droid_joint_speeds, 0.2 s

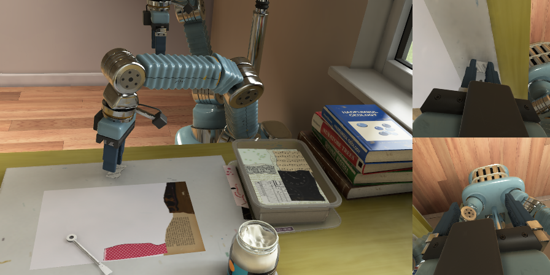R joints -46 23 20 64 -17 112 62, 307 57 881, 0 0 -100, 0 -100 0, 94. L joints 49 13 36 64 -22 93 -44, 458 487 769, 13 -6 -99, -42 -91 0, 22. Torso joints 185. Camera 459 1265 1295, -23 -83 -51, -97 22 8

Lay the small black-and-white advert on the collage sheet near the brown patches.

[0.00, 0.00, 0.00, 0.00, 0.00, 0.00, 0.00, 0.00, 0.03, -0.01, -0.01, 0.09, 0.02, -0.09, 0.00, 0.77, 0.000]
